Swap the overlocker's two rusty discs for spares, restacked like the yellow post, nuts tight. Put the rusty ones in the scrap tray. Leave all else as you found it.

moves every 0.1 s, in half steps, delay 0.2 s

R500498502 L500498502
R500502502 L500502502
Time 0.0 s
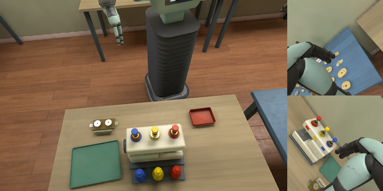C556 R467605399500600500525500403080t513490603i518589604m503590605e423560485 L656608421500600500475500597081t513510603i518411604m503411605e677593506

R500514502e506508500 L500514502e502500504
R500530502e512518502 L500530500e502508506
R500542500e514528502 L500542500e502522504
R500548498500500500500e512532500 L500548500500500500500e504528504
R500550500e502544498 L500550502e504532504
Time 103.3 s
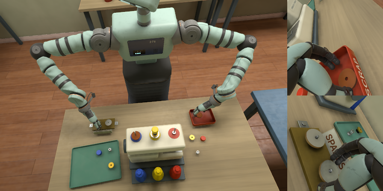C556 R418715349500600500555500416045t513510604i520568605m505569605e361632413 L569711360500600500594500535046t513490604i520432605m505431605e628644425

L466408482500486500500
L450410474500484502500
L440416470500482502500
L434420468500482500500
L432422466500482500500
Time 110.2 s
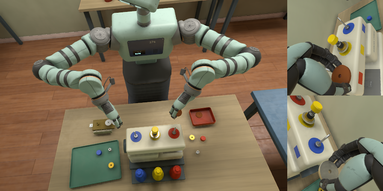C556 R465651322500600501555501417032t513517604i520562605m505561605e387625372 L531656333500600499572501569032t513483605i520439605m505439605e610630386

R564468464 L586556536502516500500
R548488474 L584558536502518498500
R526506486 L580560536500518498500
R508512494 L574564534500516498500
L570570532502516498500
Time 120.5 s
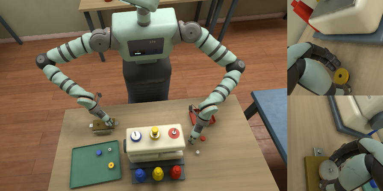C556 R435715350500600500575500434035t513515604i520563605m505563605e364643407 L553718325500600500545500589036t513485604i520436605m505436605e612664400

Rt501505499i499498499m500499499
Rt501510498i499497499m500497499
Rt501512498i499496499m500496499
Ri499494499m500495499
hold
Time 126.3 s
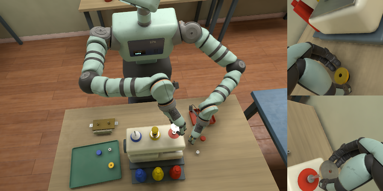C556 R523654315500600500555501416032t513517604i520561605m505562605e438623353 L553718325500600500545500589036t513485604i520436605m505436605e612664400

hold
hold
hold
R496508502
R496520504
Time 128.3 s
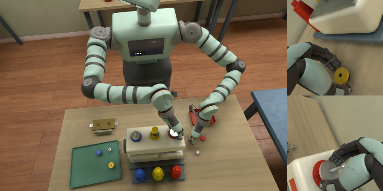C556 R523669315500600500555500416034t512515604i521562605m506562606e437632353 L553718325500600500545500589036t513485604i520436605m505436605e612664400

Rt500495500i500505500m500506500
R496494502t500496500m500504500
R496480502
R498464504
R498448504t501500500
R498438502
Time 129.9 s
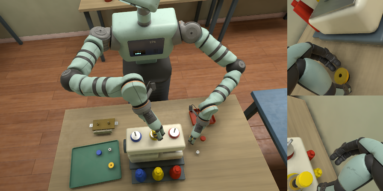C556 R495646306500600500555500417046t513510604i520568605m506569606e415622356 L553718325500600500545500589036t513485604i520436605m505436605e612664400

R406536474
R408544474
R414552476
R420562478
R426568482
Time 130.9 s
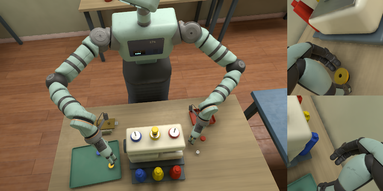C556 R451678293500600500555500417046t513510604i520568605m506569606e391643369 L553718325500600500545500589036t513485604i520436605m505436605e612664400

R480594496
R488586498
R494568502
R498546502
R500522502
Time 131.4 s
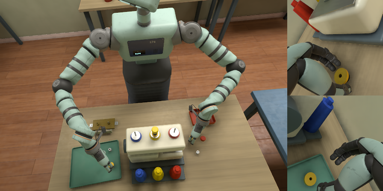C556 R444704291500600501555500416046t513510604i520568605m506569606e392656372 L553718325500600500545500589036t513485604i520436605m505436605e612664400

hold
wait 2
L500498502
hold
hold
R502494502
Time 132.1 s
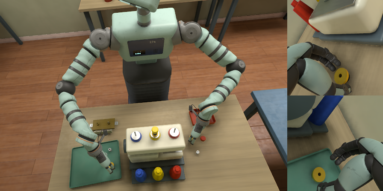C556 R444709291500600500555500416046t513510604i520568605m506569606e392657372 L553718325500600500545500589036t513485604i520436605m505436605e612664400

hold
hold
hold
R500508502t500501500i500499500m500498499
R500520504t500505500i499498500m500497499
R500528504t500503500
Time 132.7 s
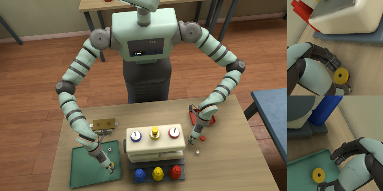C556 R444709291500600500555500416046t513510604i520568605m506569606e393658372 L553718325500600500545500589036t513485604i520436605m505436605e612664400

R500528502m500499500
R500520502t500505500i500497500m500497500
R500512502t500501500i500499500m500500501
R500504502t500505500i500498500m500498500
Rt500499500
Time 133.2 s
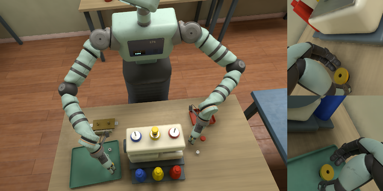C556 R444716291500600500555500417040t513513604i520566605m506566605e394661373 L553718325500600500545500589036t513485604i520436605m505436605e612664400

hold
hold
Rt500503500i500498500m500498500 Lt500497500i500502500m500502500
R500498502t500505500i500495500m500495500 Lt500495500i500504500m500504500
Li500504500m500504500
Rt500504500i500495500m500495500 Lt500496500i500504500m500504500
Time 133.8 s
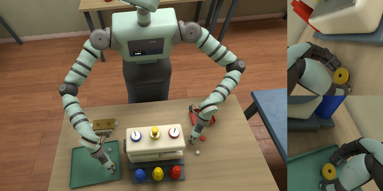C556 R444717291500600500555500416035t513516605i520563605m506563605e394661373 L553718325500600500545500589035t513484604i520437605m505436605e612664400

Rt500504500i500495500m500495500 Lt500496500i500504500m500504500
Rt500504500i500495500m500495500 Li500504500m500504500
Rt500504500i500495500m500495500 Lt500496500i500504500m500504500
Rt500502500i500499500m499500500 Lt500501500i500499500m500504500
Rt500507498i500498499m500499499 Lt500498500i500501500m500501500
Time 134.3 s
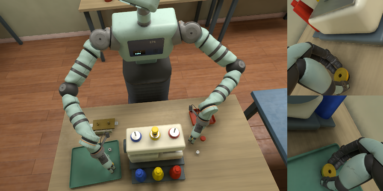C556 R444717291500600500555500416023t513520605i520557605m506556605e394661373 L553718325500600500545500589024t513479604i520442605m505442605e612664400

Rt501511497i500497499m500497498 Lt500493498i499502499m500501499
Rt501511497i499496499m500495498 Lt500489497i499505499m500502498
Rt501511497i499494498m500494498 Lt500494498i500502499m500501499
Lt500495499i500503499m500503499
Lt500495499m500504499
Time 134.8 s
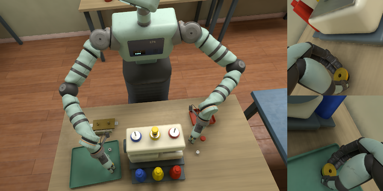C556 R444717291500600500555500416021t513523604i520556605m506556605e394661373 L553718325500600500545500589022t513477604i520443605m505442605e612664400

Rt500510498 Lt500494499
hold
Lt501493499i499503500
hold
Lt501492498i499504499m500504499
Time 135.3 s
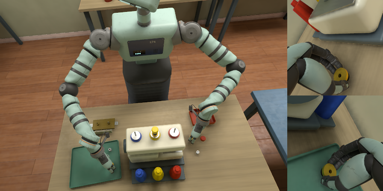C556 R444717291500600500555500416021t513522604i520555605m506556605e394661373 L553718325500600500545500589022t513477604i520443605m505443605e612664400

Li500505499
Lt500491498m500505499
hold
R500494502 L500494502
R500488502 L500488502
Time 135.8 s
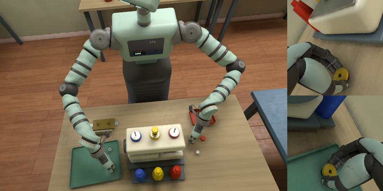C556 R444717291500600500555500416021t513522605i520555605m506556605e394661373 L553718325500600500545500589021t513477604i520444605m505443605e612664400

R500478502 L500478502
R500462504 L500464502t500490497
R500446504 L500450502m500505498
R502428504 L498432502i499505499
R506410504 L498416502
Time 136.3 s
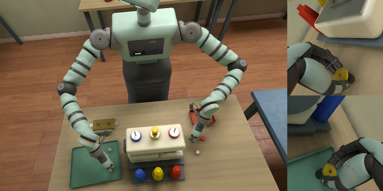C556 R444711291500600500555500416021t513522605i520555605m506556605e393659373 L553712325500600500545500589021t513477604i520444605m505443605e613661400

R514402510 L494404500t501490498
R520398514 L490398498
R528398518 L484398498
R536400522 L480400496
R542406526 L474400494
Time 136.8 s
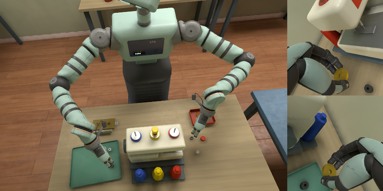C556 R448686293500600500555500416021t513522605i520555605m506556605e390648371 L551688324500600500545500589021t513477604i520444605m505443605e616649397

R546410530 L468402492
R552412532 L458406488
R558418536 L452410486
R564426540 L442418484
R568432542 L434428482
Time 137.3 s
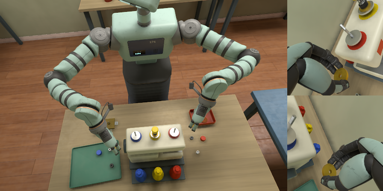C556 R461661301500600500555500416021t513522605i520555605m506556605e392635367 L542662321500600500545500589021t513477604i520444605m505443605e611636387

R568446540 L432446480
R562464538 L434464480
R544486528 L452488488
R524504516 L472506494
L488508498
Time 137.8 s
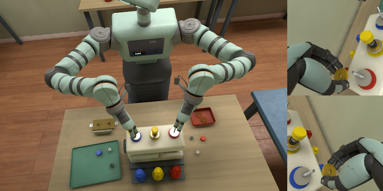C556 R478648311500600500555500416021t513522605i520555605m506556605e401625362 L525648316500600501545499589021t513477604i520444605m505443605e597626374

R502500504
hold
hold
R500506502 L500506502
R500516502498500502500 L500516502
R500520502498500504500 L500520502
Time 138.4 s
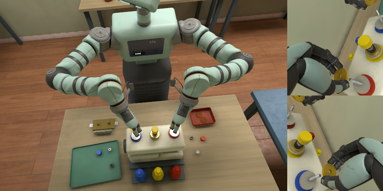C556 R481649312500600500555500416021t513522605i520555605m506556605e402625361 L523650315500600500545500589021t513477604i520444605m505443605e594628372

R502520502498500506500i500496499 L500518502
R502516502 L500514502
R500510504 L500508504
R500506504 L500506504
R500504502 L500506502
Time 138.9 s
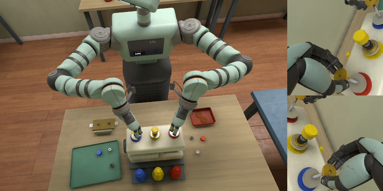C556 R481655312496600499555501416021t513522605i520555605m506556605e402628361 L523655315500600500545500589021t513477604i520444605m505443605e595630372

R500502502
hold
hold
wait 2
R500510502 L500510502e496518498
R500522502 L500524502
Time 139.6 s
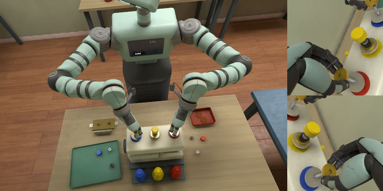C556 R481657312497600499555501417021t513522605i520555605m506556605e402628361 L523657315500600500545500589021t513477604i520444605m505443605e595631373

R500530502 L500532502
R500532502 L500532504
R500528504 L500526504
R500518504 L500518502
R500508502 L500508502
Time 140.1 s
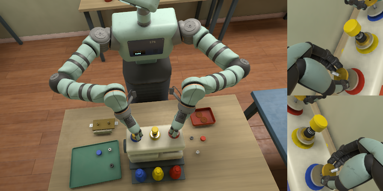C556 R481663312497600499555501417021t513522605i520555605m506556605e402632361 L523663315500600500545500589021t514477604i520444605m505443605e595636373

hold
hold
hold
Rt500506499i499498500m500497499 Lt500495499i500502500m500503500
Rt499500500i500499500m500499500 L500496502500498500500t499500500i500501500m500501500
Rt500499500i500501500m500501500 Lt500501500i500499500m500499500
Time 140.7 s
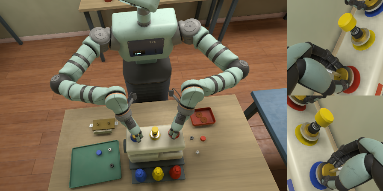C556 R481666312497600499555501417021t513522605i520555605m506556605e402634361 L523666315500600500545500589021t514477604i520444605m505443605e595638373

Rt500499500i500502500m500502500 Lt500502500i500498500m500498500
Rt500498500i500503500m500503500 Lt500502500i500497500m500497500
Rt500498500i500503500m500503500 Lt500502500i500497500m500497500
Rt500497500i500503500m500503500 L500498502t500503500i500497500
R498494502 L500496502t500503500
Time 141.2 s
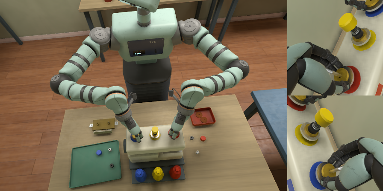C556 R481666312497600499555501417026t513520605i520558605m506559605e402634361 L523666315500600500544500590026t513480605i521441606m506441605e595638373

R498482502 L500482502m500499500
R500468504i500501500 L500464502
R500452504 L500448504500502500500
R500440502 L500438504i499500500
R496440500 L508446506
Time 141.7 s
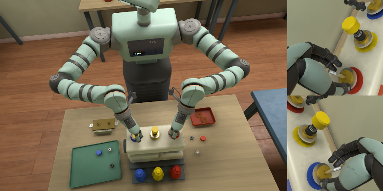C556 R480663312497600499555501416031t513517605i520561605m506561605e402632361 L523663315500600500544500590031t513483605i521439606m506439605e595636373

R488450494 L522464508
R470474484 L546490516
R452498474 L568516524
R440526468500500498500 L574542526
R432546462 L572564524
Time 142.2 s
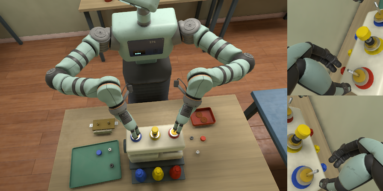C556 R477651310497600499555501416031t513517605i520561605m506561605e401625362 L528653316500600500545500589032t513483605i520439606m506439605e599630375

R432560462 L562580522
R436568466 L552588518
R442576470500500500500 L542592514
R448580472500500498500 L534596512
R454584476 L524600510
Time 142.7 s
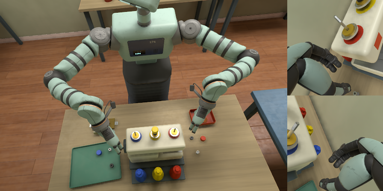C556 R458667299498600500555501417031t513517605i520561605m506561605e391637368 L547674323500600500545500589032t513483605i520439606m506439605e614642392

R460586480 L518602508
R466590484 L512600506
R474592486500500498500 L506592506e488562516
R482592490 L504570504e488550510
R488586496 L502546502
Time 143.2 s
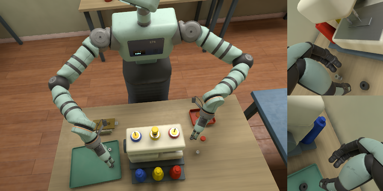C556 R447692292499600500555500417031t513517605i520561605m506561605e391650371 L553703324500600501545499589032t513483605i520439606m506439605e615657399

R494564500 L500520502
R496540502 L500502502
R500518504
R500502502
hold
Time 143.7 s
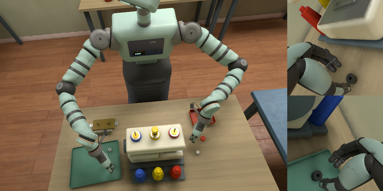C556 R444710291500600500555500417031t513517605i520561605m506561605e393658372 L553712325500600500545500589032t513483605i520439606m506439605e614661400

hold
R502506502 L498508502
R502518504 L498520502
R500526502 L498526502
R500526502 L498526504
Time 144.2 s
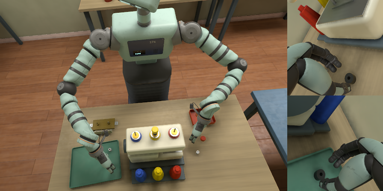C556 R445713291500600500555500417031t513517605i520561605m506561605e393660372 L553714325500600500545500589032t513483605i520439606m506439605e613662400

R500520504 L500520502
R500512504 L500512502
R500504502
hold
hold
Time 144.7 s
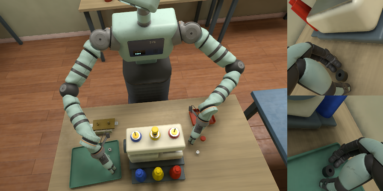C556 R444718291500600500555500417031t513517605i520561605m506561605e395662373 L553720325500600501545500589032t513483605i520439606m506439605e612665401

Rt500504500i500498500m500497500 Lt500496500i500504500m500503500
Rt500506500i500495500m500495500 Lt500494500i500506500m500505500
Rt500506500 Lm500505500
Rt500506500i500495500m500495500 Lt500495500i500506500m500505500
Rt500505500i500495500m500495500 Lt500495500i500506500m500505500
Rt500505500i500495500m500495500 Li500506500m500505500
Rt500505500i500495500m500495500 Lt499495500i500506500m500506500
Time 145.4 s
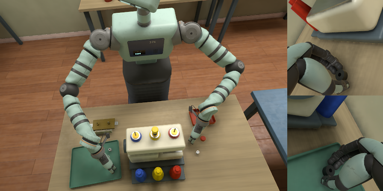C556 R445718291500600500555500417020t513523605i520556605m506556605e395662373 L553720325500600500545500589020t513477605i520445606m506444605e612665401

Rt500501500i500495500m499500500 Lt499500500i500501500m500506500
Rt500505498i499499499m499498499 Lt500497499i500503499m500501499
Rt501509497i499498499m499497498 Lt501492497i499504498m500502498
R500494502t501508498i499499499 L500496502t501491498m500501499
R500482502i499497499m500497499 L500482502t501493498
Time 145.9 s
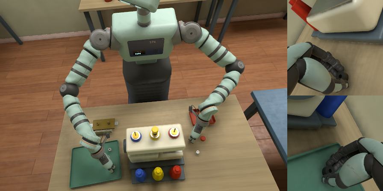C556 R444718291500600500555500417013t513526605i520552605m505552605e395662373 L553719325500600500545500589014t512476605i520450606m506449606e612665401

R500464502 L500462502m500502499
R500444502 L498440502
R500428504 L498422502
R504412506 L494408502
R508400506t500506498 L492396498m499503499
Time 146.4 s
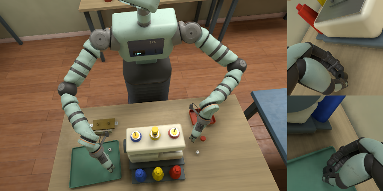C556 R445709291500600500555500417012t513527605i520553605m505552605e392657372 L553710325500600500545500589013t513475604i520449606m506448605e614659399

R512396508i500496499 L488392496500500500500t501493499
R516398512t500507498 L482392496i500505499
R524398516m500496499 L474392494
R530400518i499496499 L468394492t501492498
R536404522 L460398490
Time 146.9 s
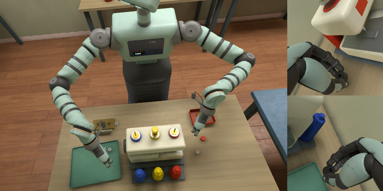C556 R447685293500600500555500417012t513527604i520553605m505552605e390647371 L550685324500600500545500589013t513475605i520449606m505449605e615647395

R542408528t501508498 L454404486
R550414532 L444410484
R558420536 L434418482i498505498
R566430540 L428436480
R570442544 L430456480
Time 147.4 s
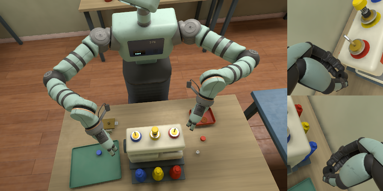C556 R458660299500600500555500417012t512527605i520552605m505552605e392633367 L538658320500600500545499589012t513474605i521450606m505449605e607633383

R572462546 L450482486
R568480542 L472502494
R550498530 L488504498
R526512518
R510510508
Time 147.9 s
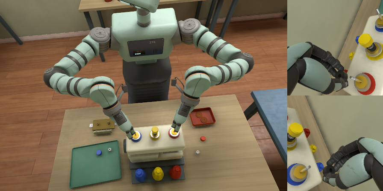C556 R478648311500600500555500417012t512527605i520552605m505552605e402624361 L523650315500600501545499589012t513474605i520450606m505449605e594628372

hold
hold
hold
R498508504496500498500 L500510502
R498518504494500498500 L500520502
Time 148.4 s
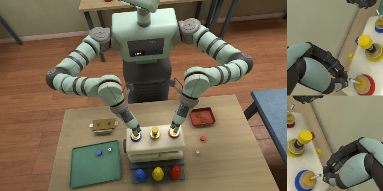C556 R480650312500600500555500417012t512527605i520552605m505552605e402625361 L523650315500600500545500589012t513474605i520450606m505449605e594628372

R500518504 L500518502
R500514504498500500500 L500514502
R500510504 L500510502
R500508504 L500506502
L500502502
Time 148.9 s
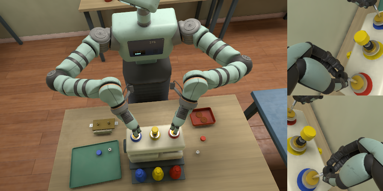C556 R480654312501600497555497417012t512527605i520552605m505552605e400629362 L523655315500600500545500589012t513474605i520450606m505449605e595631372

hold
hold
R500510502 L500510502
R500524502 L500524504
R500532502 L500532502
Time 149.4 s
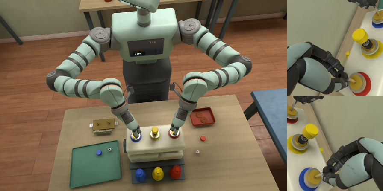C556 R480655312501600497555497417012t512527605i520552605m505552605e400629362 L523655314500600500545500589012t513474605i520450606m505449605e595631372

R500534502 L500532502
R500526502 L500526504
R500518502 L500518502
L500508502
hold
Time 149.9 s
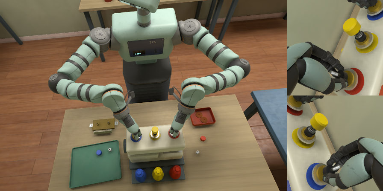C556 R480664312501600497555497417012t512527605i520552605m505552605e400635362 L523664315500600500545500589012t513474605i520450606m505449605e595637373

hold
R500498502t501504499i500498499m500498499 L500498502t501496499i500503499m500501499
Rt500499500i500499500m500499500 Lt500500501i500501500m500501500
Ri500501500m500501500 L500498502500498500500t500501500i500499500m500499500
Rt500499500i500502500m500502500 Lt500501500i500498500m500498500
Rt500498500i500503500m500503500 Lt500502499i500497500m500497500
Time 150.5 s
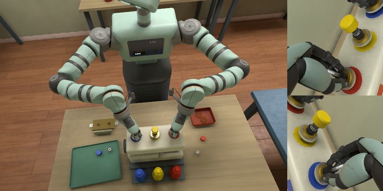C556 R480665312501600497555497417013t513527605i521553605m505552605e400635362 L523665314500600500545500589013t513475605i520449606m505449605e595637373

Rt500497500i500503500m500503500 Lt500503500i500497500m500496500
Rt500493500i500507500m500507500 Lt500507499i500491499m500492500
R500494502i500505500 L500494502t500505500i500493500m500494500
R500480504 L500480504
R498464504 L500464504498502500500
